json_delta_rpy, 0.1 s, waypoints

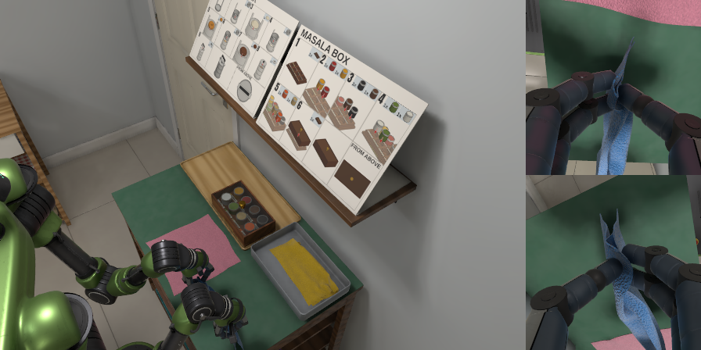R 443 -238 117, 5 0 -100, -95 30 -5, 0, tips 0 -1 143, 12 16 146, -12 15 146. L 434 -44 119, 5 1 -100, 100 3 5, 0, tips 0 11 144, 12 -6 145, -12 -3 146. Base. Camera 226 -738 1343, 38 58 -72, 84 -55 0

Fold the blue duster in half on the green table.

{"right": {"position": {"x": 30.6, "y": -0.4, "z": -32.8}, "rotation": {"roll": 0.3, "pitch": 0.4, "yaw": 0.0}, "thumb": {"thumb_x": 0.0, "thumb_y": 6.6, "thumb_z": -3.3}, "index": {"index_x": 0.0, "index_y": -7.9, "index_z": -2.4}, "middle": {"middle_x": 0.0, "middle_y": -7.6, "middle_z": -2.2}}, "left": {"position": {"x": 31.2, "y": 0.2, "z": -33.9}, "rotation": {"roll": -0.2, "pitch": 0.4, "yaw": 0.0}, "grip": 0.01, "thumb": {"thumb_x": 0.0, "thumb_y": -6.0, "thumb_z": -2.3}, "index": {"index_x": 0.0, "index_y": 1.7, "index_z": -1.5}, "middle": {"middle_x": 0.0, "middle_y": 8.2, "middle_z": -4.0}}, "base": {"forward": 0.1, "left": -0.7, "turn_left": 0.0}}
